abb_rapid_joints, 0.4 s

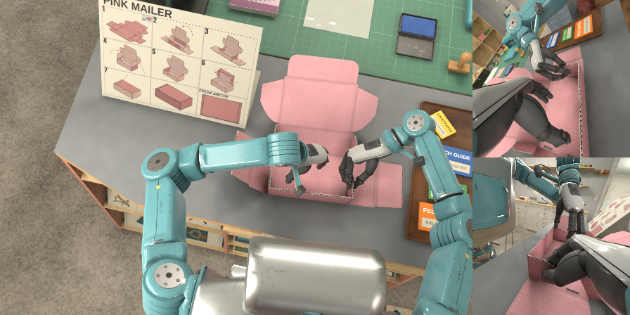R joints 73 22 -60 57 115 -98 -51, 470 -107 45, -58 8 -81, -6 99 14, 0, tips 16 38 124, 23 51 126, 4 50 125. L joints 73 23 -62 112 56 -89 31, 459 18 83, -10 10 -99, -70 70 14, 77, tips 15 -1 124, 21 -93 125, 4 -93 125. Torso joints 263. Base. Camera -19 97 1283, 37 8 -93, 22 -97 1
T_ROB_R: MoveAbsJ [73.1,22.5,-60.2,57.1,115.2,-98.4,-50.6], vmax, fine, tool0;
T_ROB_R: g_MoveTo 0.0;
T_ROB_R: Set_thumb [16.4,38.4,123.7];
T_ROB_R: Set_index [22.9,50.7,125.6];
T_ROB_R: Set_middle [4.4,50.1,125.2];
T_ROB_L: MoveAbsJ [73.1,22.5,-62.0,111.9,56.4,-89.2,31.1], vmax, fine, tool0;
T_ROB_L: g_MoveTo 77.3;
T_ROB_L: Set_thumb [14.8,-0.6,124.0];
T_ROB_L: Set_index [21.0,-92.8,124.9];
T_ROB_L: Set_middle [4.4,-93.0,125.2];
Set_torso [263.2];
Set_base [0.0,0.0,0.0];

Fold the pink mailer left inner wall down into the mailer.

T_ROB_R: MoveAbsJ [72.9,22.5,-60.4,56.9,114.9,-98.3,-50.9], vmax, fine, tool0;
T_ROB_R: g_MoveTo 0.3;
T_ROB_R: Set_thumb [13.4,57.9,115.5];
T_ROB_R: Set_index [18.9,33.7,117.6];
T_ROB_R: Set_middle [4.9,40.4,119.5];
T_ROB_L: MoveAbsJ [73.2,20.8,-61.8,110.8,56.0,-92.3,37.4], vmax, fine, tool0;
T_ROB_L: g_MoveTo 77.6;
T_ROB_L: Set_thumb [15.2,-1.1,124.0];
T_ROB_L: Set_index [20.9,-92.3,124.9];
T_ROB_L: Set_middle [4.4,-92.6,125.2];
